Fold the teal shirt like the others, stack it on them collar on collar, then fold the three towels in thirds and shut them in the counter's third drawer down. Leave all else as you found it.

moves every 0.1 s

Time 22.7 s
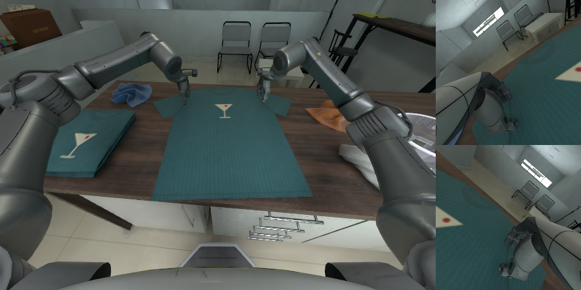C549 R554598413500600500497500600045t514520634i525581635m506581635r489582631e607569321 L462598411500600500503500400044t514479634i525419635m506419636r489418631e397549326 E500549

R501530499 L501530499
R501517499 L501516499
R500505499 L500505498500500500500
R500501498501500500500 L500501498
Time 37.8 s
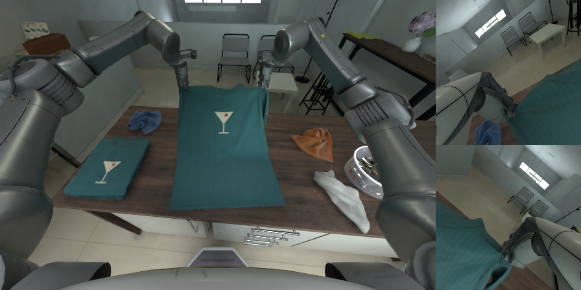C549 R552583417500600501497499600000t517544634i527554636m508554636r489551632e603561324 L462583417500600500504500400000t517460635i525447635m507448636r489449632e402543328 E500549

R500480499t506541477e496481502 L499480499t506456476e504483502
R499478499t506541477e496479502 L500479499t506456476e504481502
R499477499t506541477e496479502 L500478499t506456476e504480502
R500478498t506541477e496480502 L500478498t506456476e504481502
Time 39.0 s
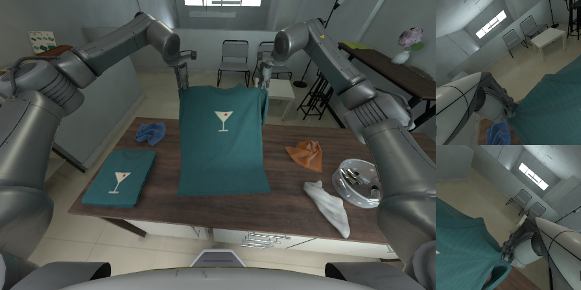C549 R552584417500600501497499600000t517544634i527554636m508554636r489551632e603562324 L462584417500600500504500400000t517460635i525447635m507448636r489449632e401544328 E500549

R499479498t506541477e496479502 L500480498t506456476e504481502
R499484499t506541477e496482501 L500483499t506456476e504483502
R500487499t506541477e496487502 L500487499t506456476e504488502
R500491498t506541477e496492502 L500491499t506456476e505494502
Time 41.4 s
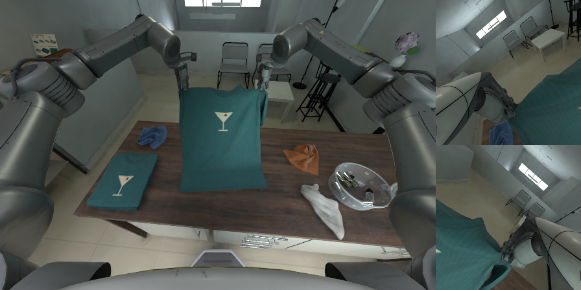C549 R552586417500600501497499600000t517544634i527554636m508554636r489551632e607546323 L462585417500600500504500400000t517460635i525447635m507448636r489449632e401543328 E500549

Rt506541477e497470500 Lt506457477
Rt506541477e495471500 Lt506457477
Rt506541477e493471500 Lt506457477
Rt506541477e491472500 Lt506457476
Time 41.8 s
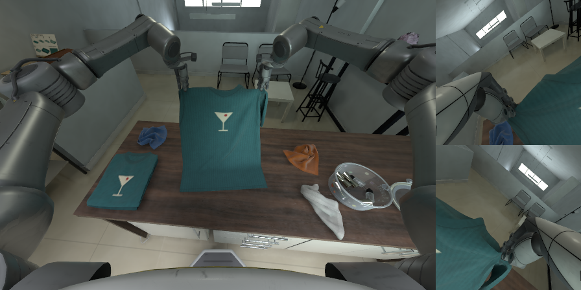C549 R552586417500600501497499600000t517544634i527554636m508554636r489551632e607532321 L462585417500600500504500400000t517460635i525447635m507448636r489449632e401543328 E500549

Rt506541477e490474500 Lt506457476
Rt506541477e488476501 Lt506457477
Rt506541477e486475501 Lt506457477
Rt506541477e484476501 Lt506457477
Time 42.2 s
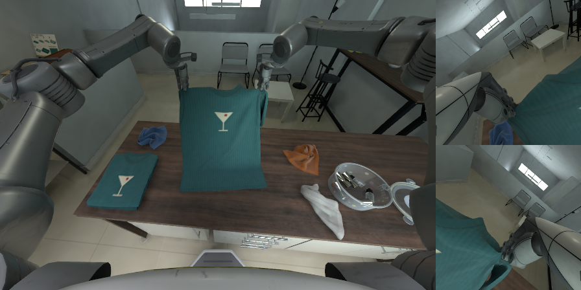C549 R552586417500600501497499600000t517544634i527554636m508554636r489551632e604520320 L462586417500600500504500400000t517460635i525447635m507448636r489449632e401543328 E500549

R501494500502500500500t506541477e486479500 L500495501502501500500t506457476
R502485503506501500500t506541477e492484498 L502485506506501500500t506457476
R504476506509501500500t506541477 L504476510509502500500t506457477
R505473506510502500500t506541477 L505472511511502500500t506457477
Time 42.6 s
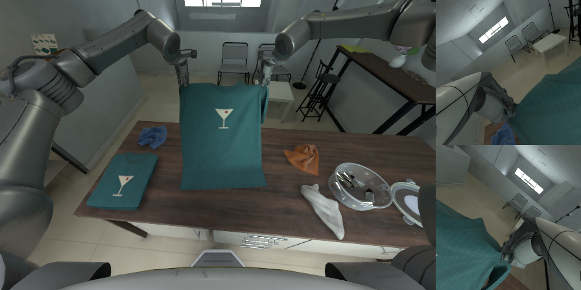C549 R553580419500600508498492600000t517544634i527554636m508554636r489551632e602511318 L463580420500600507502507400000t517460635i525447635m507448636r489449632e402541328 E500549

R505473507511502500500t506541477 L505472512511502500500t506457476
R504473508511502500500t506541477 L504473513511502500500t506457476
R504473508511502500500t506541477 L503474513511502500500t506457477
R503473508511501499500t506541477 L503474513511502500500t506457477
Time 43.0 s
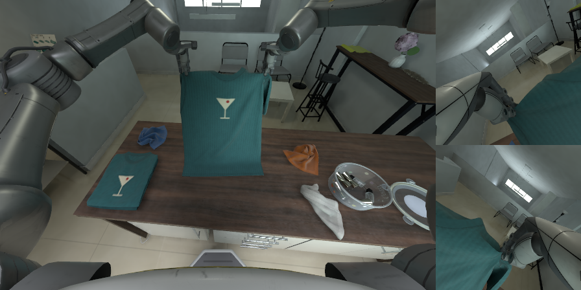C549 R555569424500597524501476597000t517544634i527554636m508554636r489551632e602506315 L464569427501597523499523403000t517460635i525447635m507448636r489449632e402538328 E500549

R503474507511501499500t506541477 L503473513512502500500t506457477
R504474507511502500500t506541477 L504473512512502500500t506457476
R504475509511502500500t506541477 L504475513511502500500t506457476
R503479513512501499500t506541477 L503479516512501500500t506457477
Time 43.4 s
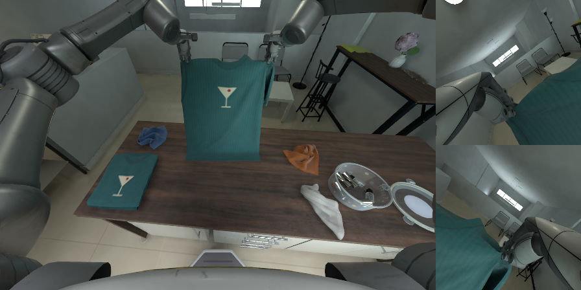C549 R557558429501592539503461592000t517543634i527554636m508554636r489551632e602502313 L466558434502592538496538408000t517460635i525447635m507448636r489449632e404535328 E500549

R502483517512501499500t506541477e487498506 L502483518512501499500t506457477
R501485519512501499500t506541477 L501486520512501499500t506457477
R500484519512501499500t506541477 L501486520512501499500t506457477
R501485518512501499500t506541477 L501485520513501499500t506457477
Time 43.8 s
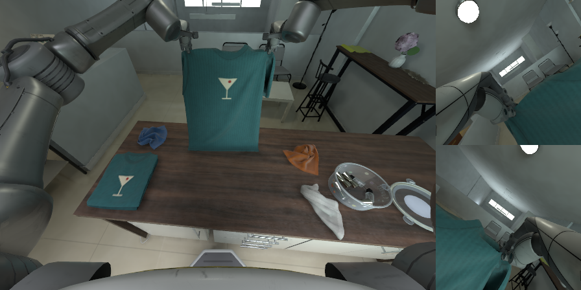C549 R558552438503584554503446584000t517543634i527554636m508554636r489551632e598501314 L467552443503585553495553415000t517460635i525448635m507448636r489449632e407535329 E500549

R502485517513501499500t506541477 L502484519513501499500t506457477
R502484517513501500500t506541477 L502485518513500499500t506457477
R502485518512502500500t506541477 L503484519513500499500t506457477
R501485518512502499500t506541477 L502485520513501499500t506457477
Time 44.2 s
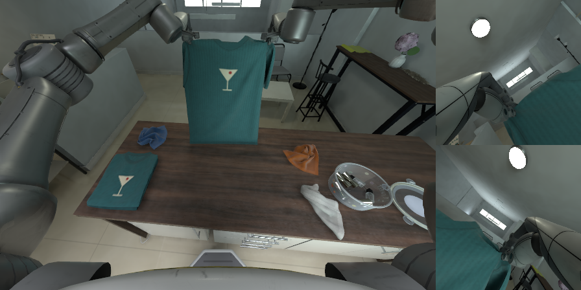C549 R559545447504574567504433574000t517543634i527554636m508554636r489551632e595504318 L468545453505574567496567426000t517460635i525447635m507448636r489449632e411536331 E500549

R501486519513501499500t506541477 L501485520512501500500t506457477
R501485519513501499500t506541477 L500485520512500499500t506457477
R501486516512501499500t506541477 L502486518512500499500t506457477
R501488512509501499500t506541477e487513510 L501490513510501500500t506457477
